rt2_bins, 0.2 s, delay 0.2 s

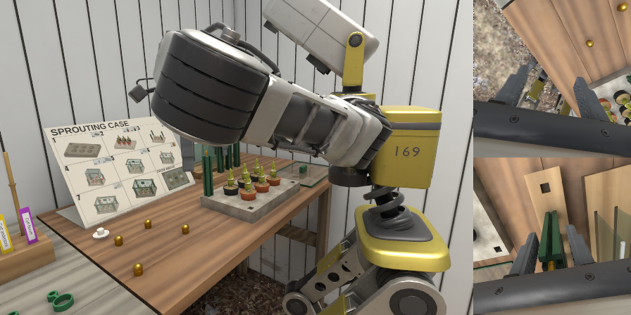R 490 -263 916, 0 0 -100, 94 -34 0, 40. L 350 239 1021, 0 0 -100, 44 -90 0, 64. Base. Camera 93 696 1156, 31 -92 -25, -95 -32 -2

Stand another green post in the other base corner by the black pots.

0 128 128 128 128 128 129 228 128 128 128 128 128 128 106 128 128 128
